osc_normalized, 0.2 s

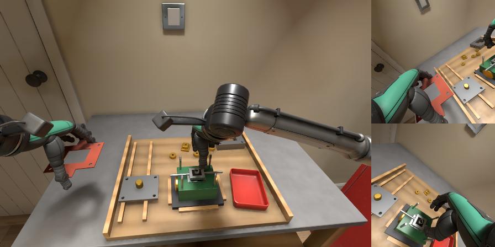R 485 -77 151, 0 1 -100, 100 1 0, 47, tips 15 16 125, 23 78 125, 6 78 125, -10 40 66, -21 39 60. L 465 201 178, 9 -21 -97, -99 12 -11, 96, tips 15 16 121, 21 -100 126, 4 -114 123, -12 -113 119, -28 -100 105. Base. Camera 151 -7 485, 82 -8 -57, -9 -100 1

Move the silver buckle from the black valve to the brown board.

[-0.037, 0.025, -0.021, 0.000, 0.000, 0.000, 0.01, 0.000, 0.000, 0.000, 0.000, 0.000, 0.000, 0.000, 0.000, 0.000, 0.000, 0.000, 0.000, 0.000, 0.000, 0.000, 0.000, 0.000, 0.000, 0.000, 0.000, 0.000, -0.92, 0.000, 0.000, 0.000, 0.000, 0.000, 0.000, 0.000, 0.000, 0.000, 0.000, 0.000, 0.000, 0.000, 0.000, 0.000, 0.000, 0.000, 0.000]
